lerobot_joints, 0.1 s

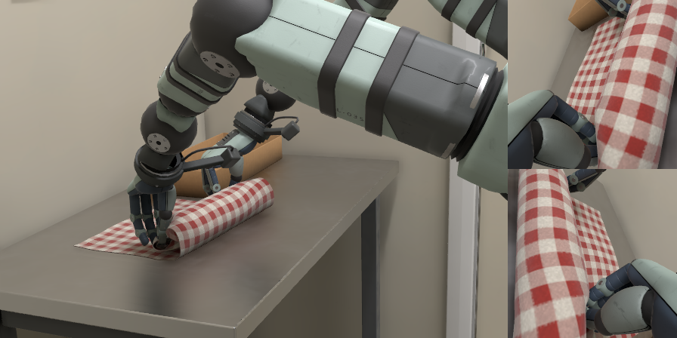R joints 131 12 -3 89 -25 -14 -38, 598 -197 23, 1 2 -100, 79 62 2, 0, tips 13 32 106, 19 42 105, 4 41 107, -11 39 102. L joints 115 8 51 78 28 -8 -47, 608 -13 25, 1 0 -100, -79 61 -1, 0, tips 10 -29 105, 15 -39 104, 5 -39 106, -10 -38 102. Torso joints 652. Base. Camera 59 849 372, 41 -88 -24, -91 -41 -4
{"right_j1.pos": 131.0, "right_j2.pos": 11.9, "right_j3.pos": -3.5, "right_j4.pos": 88.7, "right_j5.pos": -24.7, "right_j6.pos": -14.2, "right_j7.pos": -38.2, "right_grip.pos": 0, "right_thumb_x.pos": 12.9, "right_thumb_y.pos": 32.3, "right_thumb_z.pos": 105.5, "right_index_x.pos": 18.6, "right_index_y.pos": 42.2, "right_index_z.pos": 105.4, "right_middle_x.pos": 3.6, "right_middle_y.pos": 40.7, "right_middle_z.pos": 106.8, "right_ring_x.pos": -10.5, "right_ring_y.pos": 38.5, "right_ring_z.pos": 102.4, "left_j1.pos": 115.2, "left_j2.pos": 8.2, "left_j3.pos": 50.8, "left_j4.pos": 77.8, "left_j5.pos": 28.4, "left_j6.pos": -8.0, "left_j7.pos": -47.5, "left_grip.pos": 0, "left_thumb_x.pos": 10.0, "left_thumb_y.pos": -28.8, "left_thumb_z.pos": 105.2, "left_index_x.pos": 15.4, "left_index_y.pos": -39.5, "left_index_z.pos": 104.4, "left_middle_x.pos": 4.6, "left_middle_y.pos": -39.3, "left_middle_z.pos": 105.6, "left_ring_x.pos": -10.4, "left_ring_y.pos": -38.0, "left_ring_z.pos": 102.5, "t1.pos": 651.5, "forward.pos": 0.0, "left.pos": 0.0, "turn_left.pos": 0.0}

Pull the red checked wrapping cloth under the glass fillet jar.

{"right_j1.pos": 135.3, "right_j2.pos": 11.8, "right_j3.pos": -5.2, "right_j4.pos": 97.6, "right_j5.pos": -25.0, "right_j6.pos": -10.1, "right_j7.pos": -40.5, "right_grip.pos": 0, "right_thumb_x.pos": 14.0, "right_thumb_y.pos": 50.5, "right_thumb_z.pos": 98.7, "right_index_x.pos": 16.9, "right_index_y.pos": 32.8, "right_index_z.pos": 101.4, "right_middle_x.pos": 4.1, "right_middle_y.pos": 33.3, "right_middle_z.pos": 102.7, "right_ring_x.pos": -10.5, "right_ring_y.pos": 38.4, "right_ring_z.pos": 102.4, "left_j1.pos": 117.9, "left_j2.pos": 11.0, "left_j3.pos": 51.3, "left_j4.pos": 87.5, "left_j5.pos": 29.2, "left_j6.pos": -3.1, "left_j7.pos": -44.5, "left_grip.pos": 0, "left_thumb_x.pos": 13.7, "left_thumb_y.pos": -48.0, "left_thumb_z.pos": 98.4, "left_index_x.pos": 16.8, "left_index_y.pos": -30.4, "left_index_z.pos": 100.0, "left_middle_x.pos": 4.3, "left_middle_y.pos": -33.8, "left_middle_z.pos": 102.4, "left_ring_x.pos": -10.4, "left_ring_y.pos": -38.0, "left_ring_z.pos": 102.5, "t1.pos": 651.4, "forward.pos": 0.0, "left.pos": -0.1, "turn_left.pos": 0.0}
